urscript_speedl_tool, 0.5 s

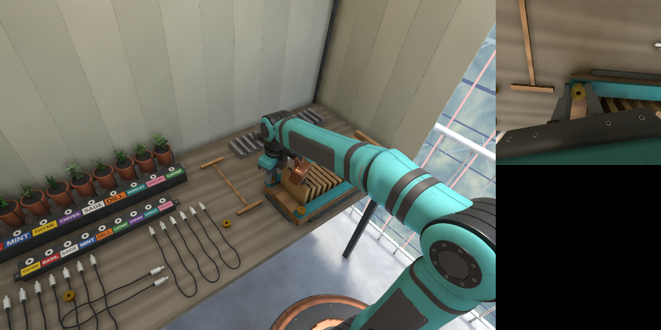R 100 739 685, 0 100 0, 61 0 79, 25. Base. Camera 805, 2 70 71, 100 -3 0

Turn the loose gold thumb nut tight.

speedl(in_tool([0.001, 0.001, 0.000, 0.00, 0.00, 0.19]), a=5)
rq_move(255)
set_base([0.000, 0.000, 0.000])
